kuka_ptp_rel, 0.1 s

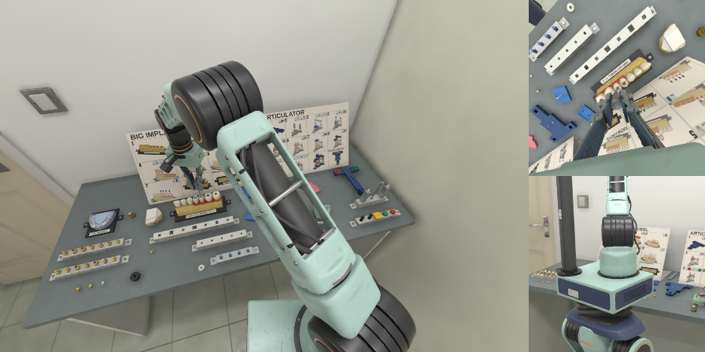R joints -41 47 -4 77 3 56 46, 496 368 150, 0 0 -100, 17 99 0, 16. Torso joints 406. Base. Camera -1 133 741, 67 -2 -74, -3 -100 0

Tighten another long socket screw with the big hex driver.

PTP_REL {A1 2.12, A2 0.05, A3 3.01, A4 -0.08, A5 -1.95, A6 0.27, A7 -10.42}
GRIP(0.4)
